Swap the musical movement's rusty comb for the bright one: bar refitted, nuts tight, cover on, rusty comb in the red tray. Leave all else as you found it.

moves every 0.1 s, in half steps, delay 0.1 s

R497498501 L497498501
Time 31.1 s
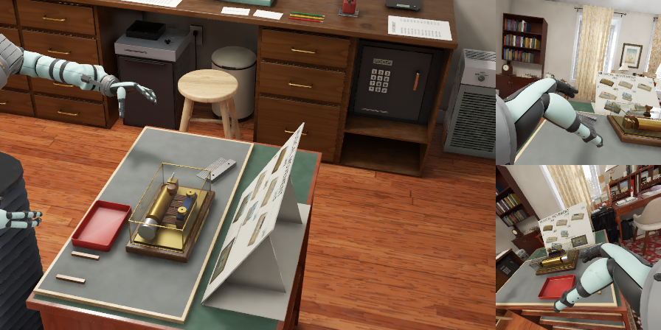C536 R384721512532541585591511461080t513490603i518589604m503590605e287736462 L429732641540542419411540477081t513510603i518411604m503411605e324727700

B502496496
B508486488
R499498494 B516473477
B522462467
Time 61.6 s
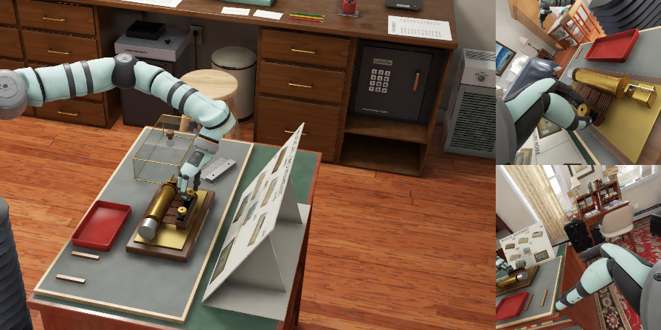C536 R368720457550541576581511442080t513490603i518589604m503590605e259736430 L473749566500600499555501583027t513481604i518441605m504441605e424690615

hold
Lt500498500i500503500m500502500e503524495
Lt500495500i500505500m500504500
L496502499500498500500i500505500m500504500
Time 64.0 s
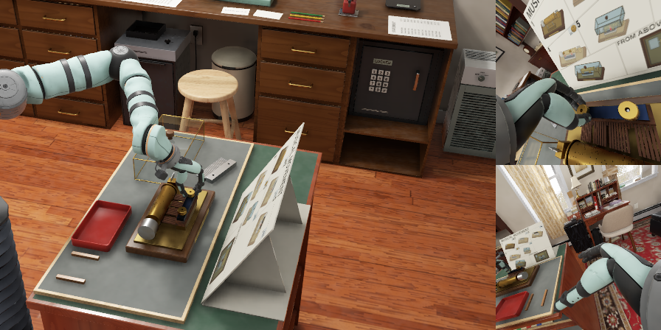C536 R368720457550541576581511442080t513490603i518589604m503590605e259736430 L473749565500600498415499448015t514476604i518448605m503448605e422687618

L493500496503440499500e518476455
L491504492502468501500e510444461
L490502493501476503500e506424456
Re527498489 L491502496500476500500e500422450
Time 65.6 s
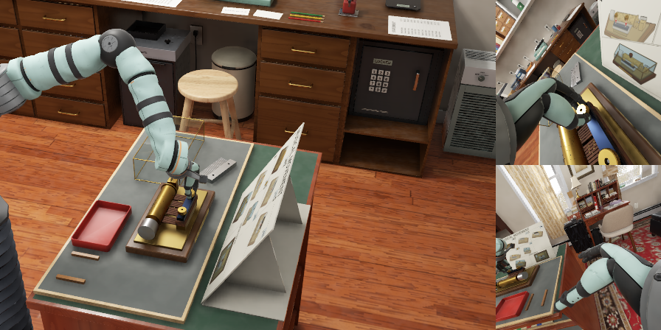C536 R368720457550541576581511442080t513490603i518589604m503590605e259736430 L473749566500600501477501403016t513476604i518448606m504447605e426659584

L497496498498610499500t499502500i500499499m500498500e481546636
L497496498498614499500t500503500i500499500m500498500
L497496498498614499500t500504500i500497500m500496500
L494500498498616499500t500504500
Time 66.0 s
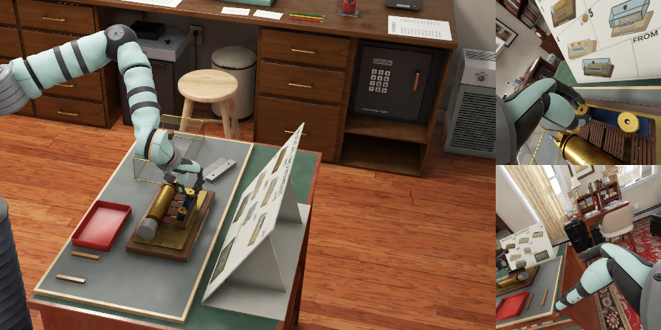C536 R368720457550541576581511442080t513490603i518589604m503590605e259736430 L473748565500600500414500448020t513478604i518444606m503445606e423666608

L494500498500616500500t500501500i500496500m500497500
L493500500500612500500i500498499
L493500500497596501500t499500500
L492500497497578501500
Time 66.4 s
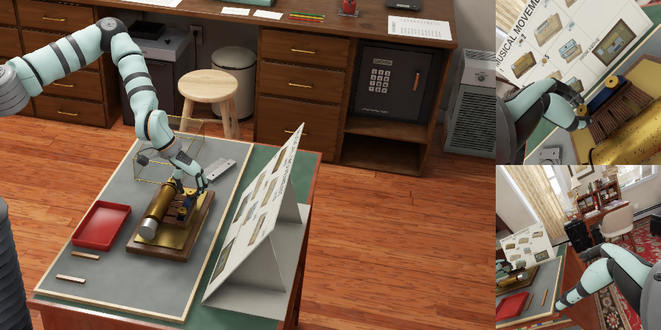C536 R368720457550541576581511442080t513490603i518589604m503590605e259736430 L472748565499600501402499522027t513480604i518441606m503441606e414669625

L492502494497570501500t500501500
L494500494497568501500
L498498496498568499500e507520500
L495498497498568499500
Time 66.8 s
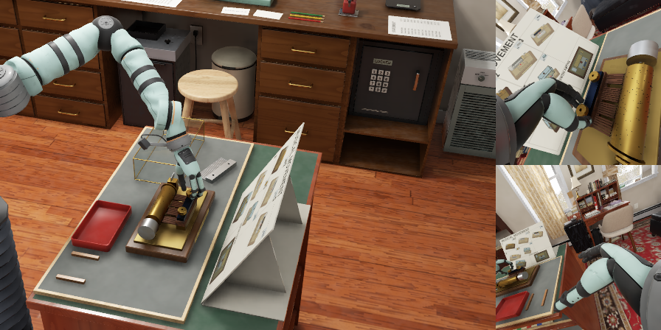C536 R368720457550541576581511442080t513490603i518589604m503590605e259736430 L472748565499600501436499577027t513481604i518440605m503441606e412669628

L495500497498572499500
L498500496498580499500
L496500495500586500500e537554470
L494500494500592500500e540582462
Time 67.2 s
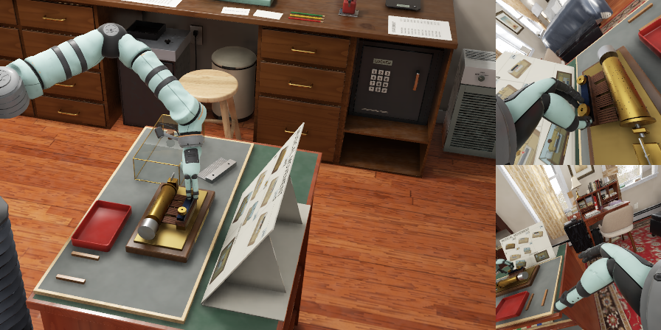C536 R368720457550541576581511442080t513490603i518589604m503590605e259736430 L473748566500600501479499598028t513481604i518440605m503441606e416674624

L494506498502598501500e543600450
L496508502502578501500e533586450
L496506502502538501500
hold
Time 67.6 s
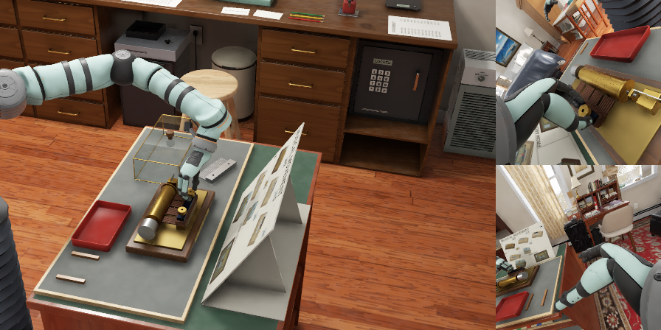C536 R368720457550541576581511442080t513490603i518589604m503590605e259736430 L473749565500600499551501586028t513481604i518440605m503441606e423690616

L493500500
hold
L496500499t500496500i500504500m500506499
L497500498500498500500
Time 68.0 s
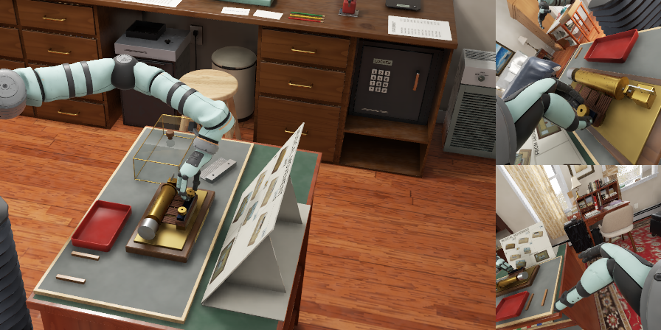C536 R368720457550541576581511442080t513490603i518589604m503590605e259736430 L472749566500600500555500583028t513481604i518440605m503441606e424691615

Lt500496500e498518499
L494500498500498500500t500497500i500504500m500505500
Lt500501500i500504500m500504500
L494500498501498498500m500504500e500520500
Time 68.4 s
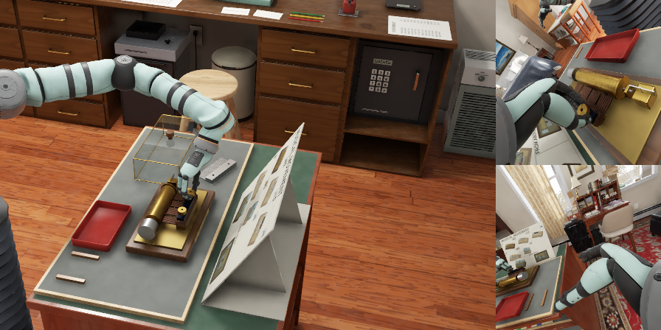C536 R368720457550541576581511442080t513490603i518589604m503590605e259736430 L473749566500600499554501584020t513478604i518445605m503447605e424691616

L496500499501474498500i500504500m500499500e488516521
L496500499500434500500t500495499i500501499m500501499
L496500499500408500500t501489498i499505499m500503499
L496498499500400500500t501483496i499508497m500506498
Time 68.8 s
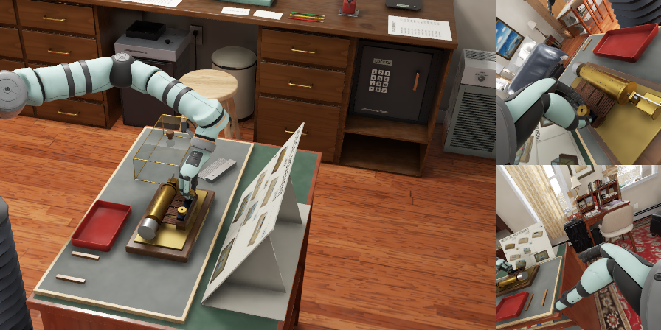C536 R368720457550541576581511442080t513490603i518589604m503590605e259736430 L472749565500600500533500595019t513479604i518447605m503447605e420691622

L497498498500400500500i499509497m500507497
L498500496500400500500t502486496i499510497m501509497
L494502494500406500500
L493500496500416500500m501509497
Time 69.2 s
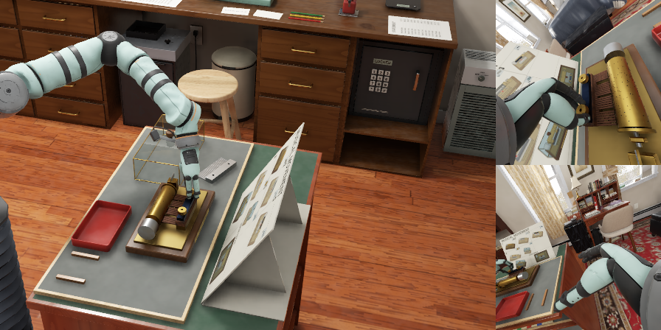C536 R368720457550541576581511442080t513490603i518589604m503590605e259736430 L472749565500600501467499594015t512475604i518447605m503447606e412680631

L494500498498420499500
L494502498498414499500
L495500497500408500500
L497500498500402500500
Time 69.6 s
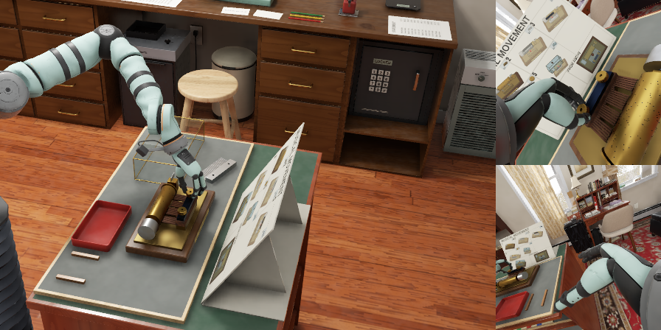C536 R368720457550541576581511442080t513490603i518589604m503590605e259736430 L473749565500600500412500548015t513475604i518447605m503447606e411677631

L497500498500398500500
L497500498501398498500
L497500498501398498500e540528445
L494500498502398501500
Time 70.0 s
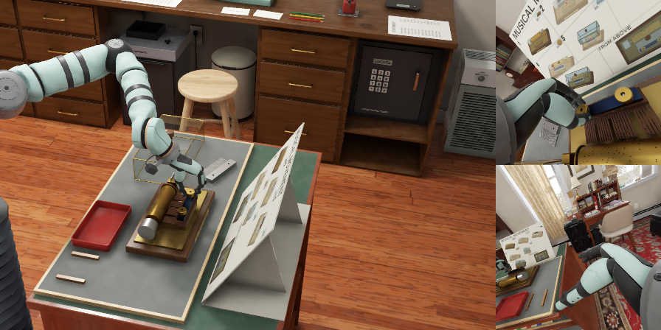C536 R368720457550541576581511442080t513490603i518589604m503590605e259736430 L473749565500600499403500475015t514475604i518447605m503448606e419685623

L494500498502398501500
L493500496502422501500t499486495i500510496e523494451
L493502493502456501500e513458463
L491502492502474501500e507428461
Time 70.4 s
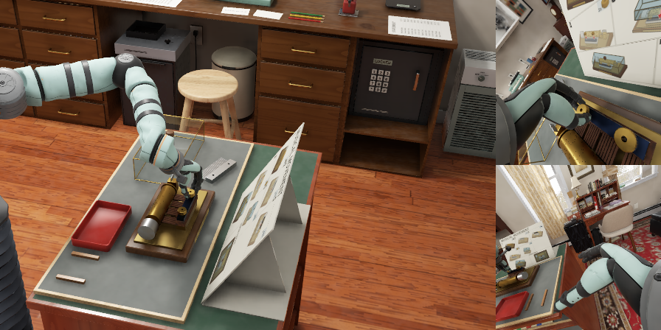C536 R368720457550541576581511442080t513490603i518589604m503590605e259736430 L473749566500600499442499418015t514476604i518448605m503448606e427686609

Re527498489 L492502494502478501500e502418451
Re525498488 L494500498500476500500e499424448
L494500498500476500500e497444450
L496498499500476500500e495460461
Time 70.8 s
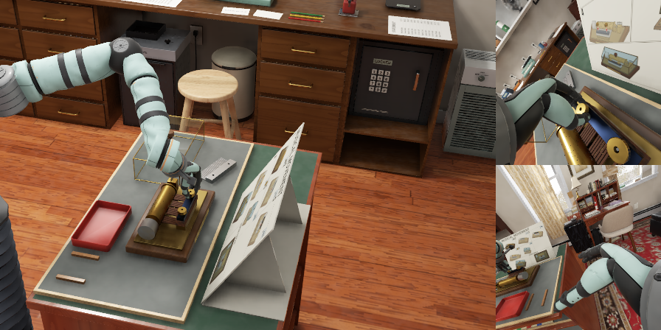C536 R368720457550541576581511442080t513490603i518589604m503590605e259736430 L473749565500600500455500410015t513474603i519447605m503447606e428669597

L496498499500476500500e496472463
L494500498500478500500e497482464
L496498499500480500500e500492476
hold
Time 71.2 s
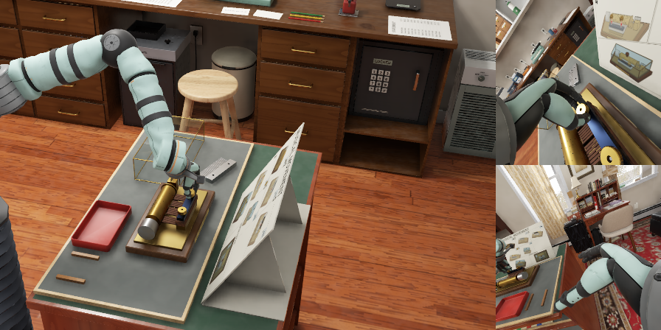C536 R368720457550541576581511442080t513490603i518589604m503590605e259736429 L473749565500600500474500404015t513475603i519447605m503448606e426660585

hold
hold
L495498497501502498500t501488498i498508498m500507497
L495498497500512500500t500495499i499503499m500503499e505518532
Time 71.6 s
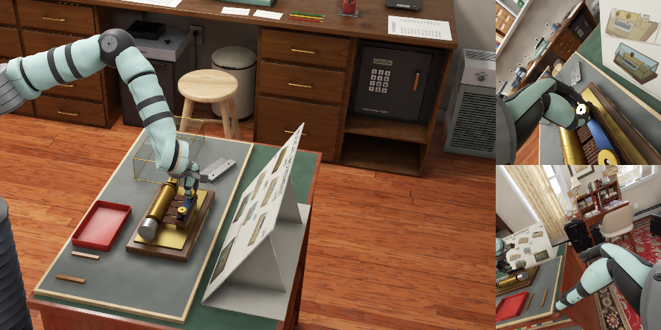C536 R368720457550541576581511442080t513490603i518589604m503590605e259736430 L473749566500600500478500402015t513476604i519448605m503448606e426659583

L492498497500550500500t500501500i501500500m500499500e502534586
L494496498500592500500i501499500e493542625
L496494499498610499500t499502500i500499500m500498500e479542635
L497496498498614499500t499502500m500498500
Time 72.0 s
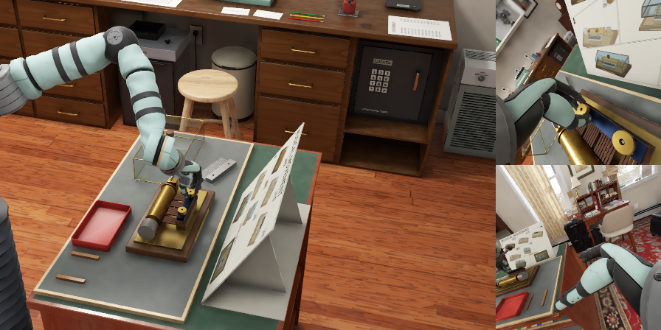C536 R368720457550541576581511442080t513490603i518589604m503590605e259736430 L473749565499600500435500424019t513477604i519445605m503446606e426663596

L495496497498614499500t499504500i500497500m500497500
L494498498498616499500
L494500498498616499500t500501500
L494500498500612500500i500499500m500496499
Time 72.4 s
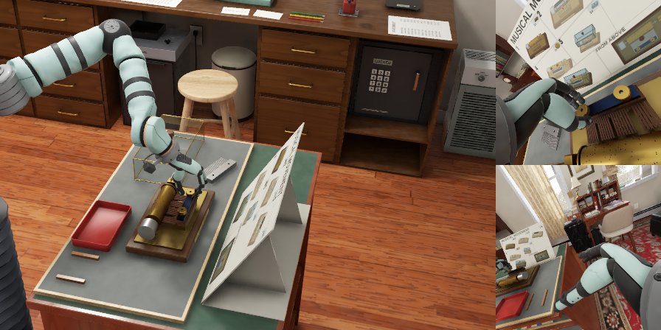C536 R368720457550541576581511442080t513490603i518589604m503590605e259736430 L473748565499600500400499500025t512480604i519443605m503443606e418668618

L494500498498596499500i499499500
L492502497497578501500t500500501m500498499
L491500496497570501500t500501500i499499500
L493498496497568501500t500501500
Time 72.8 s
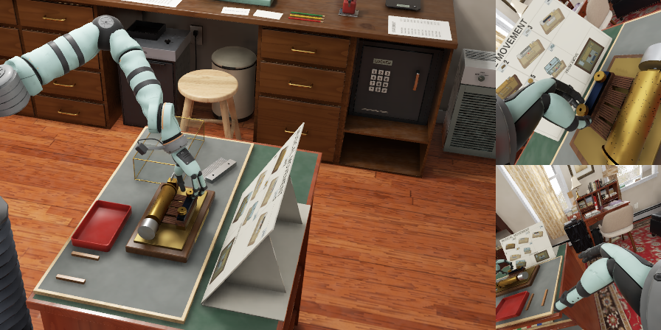C536 R368720457550541576581511442080t513490603i518589604m503590605e259736430 L472748565499600501423498564026t512480604i518442605m503440605e412669627

L496498495498568499500e507520500
L496498495498568499500
L497500498498572499500
L497500498498580499500
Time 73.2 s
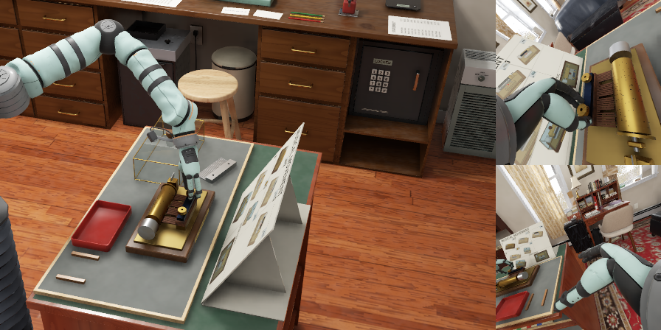C536 R368720457550541576581511442080t513490603i518589604m503590605e259736429 L472748566500600501458499591027t512481604i518441605m503440605e413671627

L494500494500586500500e538552468
L496500492500592500500e540582462
L496504499500598500500e544606452
L495508504502578501500
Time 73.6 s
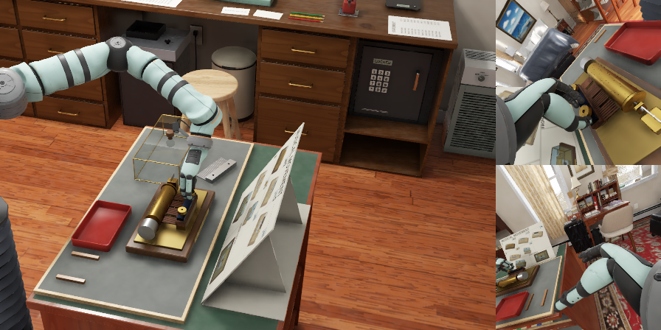C536 R368720457550541576581511442080t513490603i518589604m503590605e259736430 L473748565501600499532500595027t512481604i518441605m503441605e420681621

L495508504502536501500e517546471
L494500498503510499500
hold
hold
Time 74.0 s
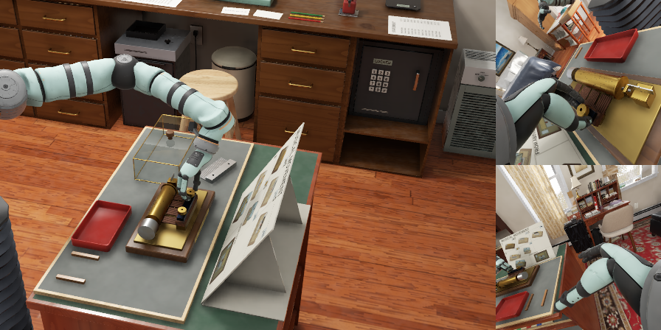C536 R368720457550541576581511442080t513490603i518589604m503590605e259736429 L473749566500600500555500583027t512481604i518441605m503440605e424691616

hold
L497500498500498500500t500498500i500503500m500502500
L497500498t500496500i500505500m500505500
L497500498500498500500i500505500e503522495
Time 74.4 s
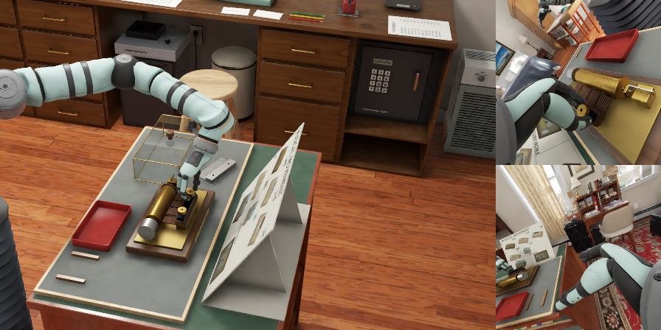C536 R368720457550541576581511442080t513490603i518589604m503590605e259736429 L473749566500600500555500584027t512481604i518441605m503441605e424690616

Lt500496500i500506500m500505500e499522497
L494500498500498500500t500496500i500506500m500505500
L494500498500490500500t500502500i500501499m500505500e497518505
L496502499500454500500m500505500e482508534
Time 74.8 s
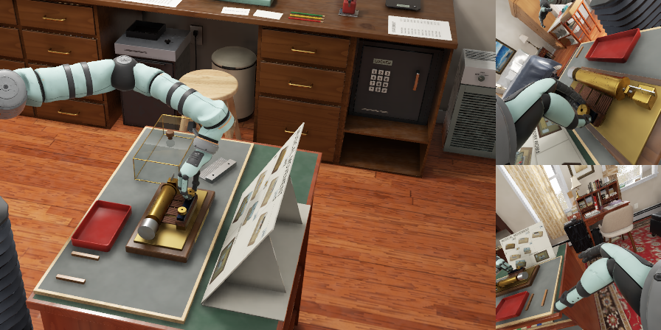C536 R368720457550541576581511442080t513490603i518589604m503590605e259736430 L473749566500600499553500585018t512478605i518447606m503447605e423692616

L496502499500418500500t501496499i499505499m500500499
L496498499500402500500t501489497i499509498m501502498
L496498499500400500500t502483496i499513497m501504498
L497500498500400500500t502483496i499513496m501506498
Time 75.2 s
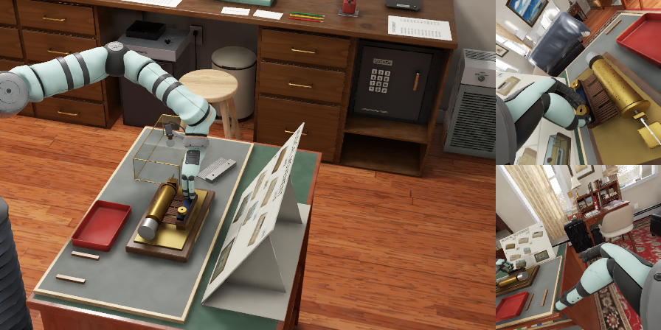C536 R368720457550541576581511442080t513490603i518589604m503590605e259736429 L472749565500600500495500600017t512477604i518448606m503447605e417687627

L496500495500402500500t502485496m500507497
L494502494500412500500m500508497
L495502497500420500500i499513495
L496500499500418500500
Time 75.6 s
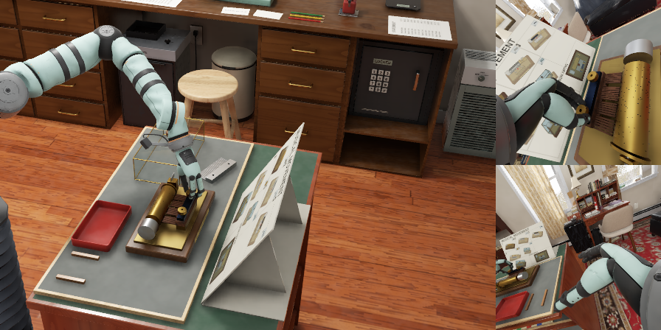C536 R368720457550541576581511442080t513490603i518589604m503590605e259736429 L472749565499600500432499573015t512475604i518448606m503447605e411677631

L496502499500412500500
L497500498501404498500
L497500498501400498500
L496500499501398498500
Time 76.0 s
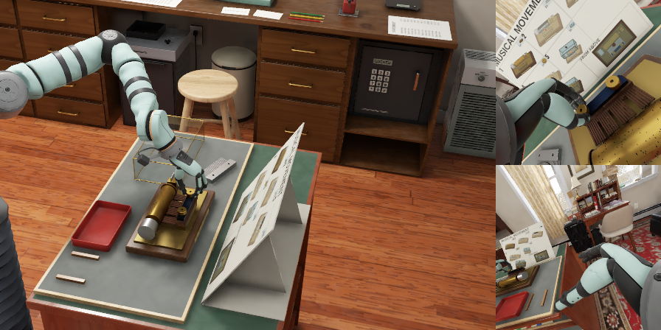C536 R368720457550541576581511442080t513490603i518589604m503590605e259736429 L473749565499600500401500513015t513475604i518448606m503448605e413680629

L496500499500398500500e538530451
L496500499500398500500
L494500498503398499500
L495500497504408501500m500505498e531504439
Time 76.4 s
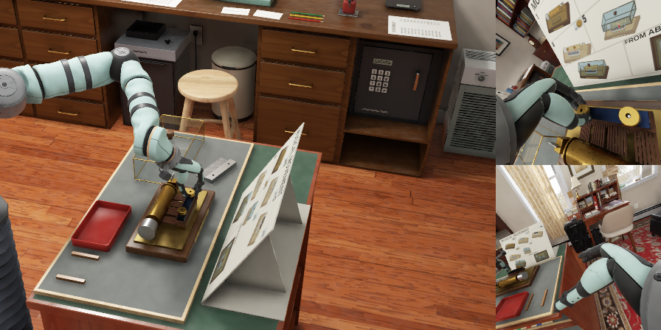C536 R368720457550541576581511442080t513490603i518589604m503590605e259736430 L473749565500600498420499440015t513476604i518448606m503448605e422687618

L495500497502440501500e518478459
L491502492501466503500e509446465
L490502493502476501500e505424460
Re527502489 L491502496500476500500e499420451
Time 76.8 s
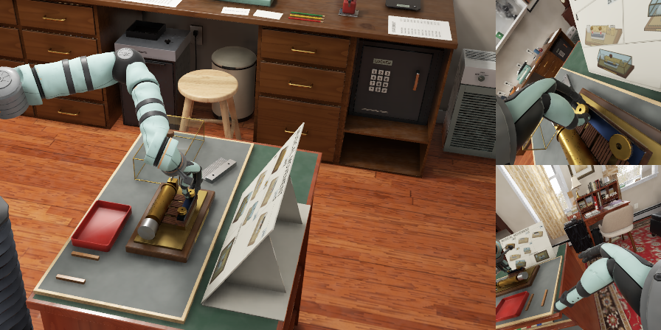C536 R368720457550541576581511442080t513490603i518589604m503590605e259736429 L473749565499600500450499413015t512475604i518447606m503447605e428681605

L494500498500476500500e496430449
L496498499501476498500e494446455
L496498499500478500500e497468462
L496498499500478500500e498480467
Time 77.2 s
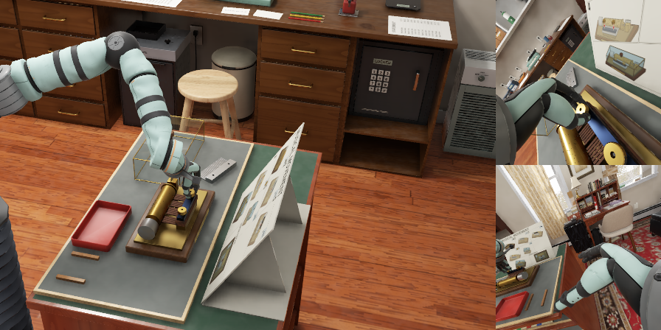C536 R368720456550541576581511442080t513490603i518589604m503590605e259736429 L473749565500600500466500406015t513475604i519447606m503447605e427664592

L496498499500478500500e498488470
L494498498500484500500
hold
hold
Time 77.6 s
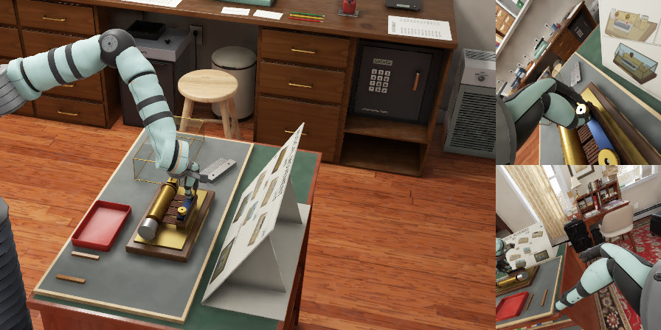C536 R368720457550541576581511442080t513490603i518589604m503590605e259736429 L473749566500600500478500402015t513475604i518448606m503448605e426659584

hold
L494498498501500498500t501487496m501505498
L494498498501510498500t500494498i499506498m500502499
L494498498500550500500t500501500i500499500m500499500e503534582
L495496497499594502500e494546631
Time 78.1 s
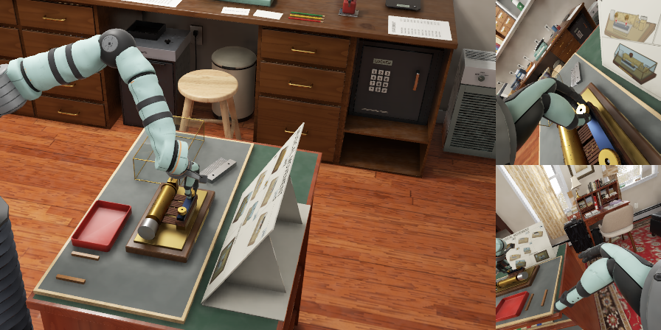C536 R368720457550541576581511442080t513490603i518589604m503590605e259736429 L473749566500600500477500403015t513476604i518448606m503448605e426659584

L496494499498610499500t499502500i500499500m500498500e478544640
L496496499499614497500t499502500i500499500m500498500
L495496497498616499500t499504500i500497500m500496500
L495498497498616499500t500505500i500495499m500495500
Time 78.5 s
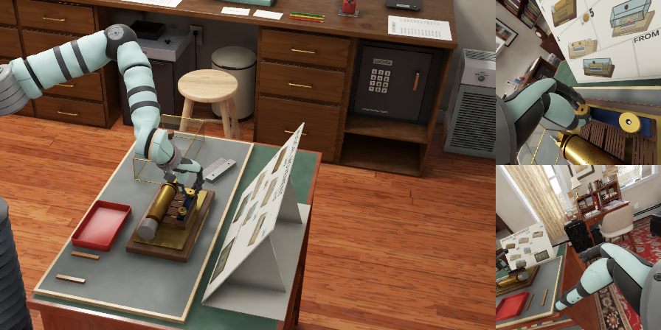C536 R368720457550541576581511442080t513490603i518589604m503590605e259736430 L473748566500600500415500448020t513478604i518445606m503446605e423666608

L494500498498612499500t500503500i499496499
L494500498500610500500t500501500
L494500498498596499500t500499500m501499500
L493500496497578501500
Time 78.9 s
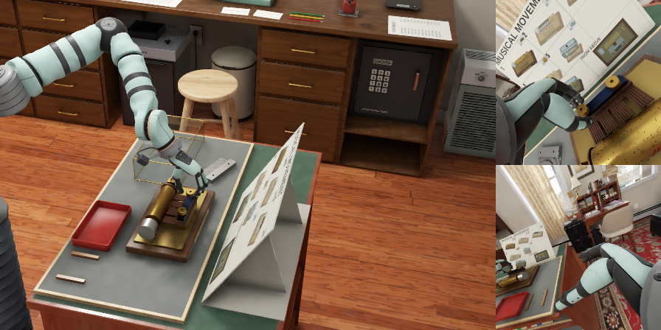C536 R368720457550541576581511442080t513490603i518589604m503590605e259736430 L472748565499600501405498530028t513482604i518440605m503441605e414669625

L492500494497570501500i500501500
L493500496498570499500
L497498498499568497500
L498498496498568499500e511526498
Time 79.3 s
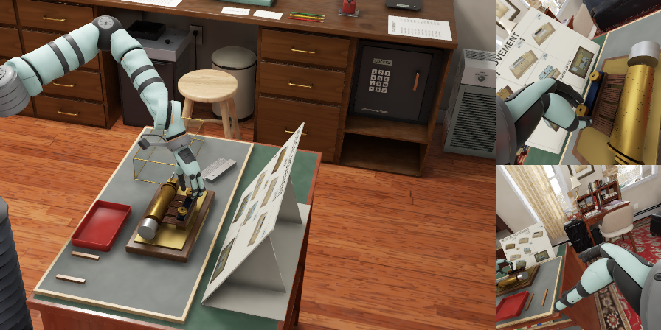C536 R368720457550541576581511442080t513490603i518589604m503590605e259736430 L472748566499600501436499576027t513481604i518441605m504441605e412670628

L496498495498572499500
L494500498498578499500
L496500495500586500500e536548469
Re527500489 L497500493500592500500e541576460
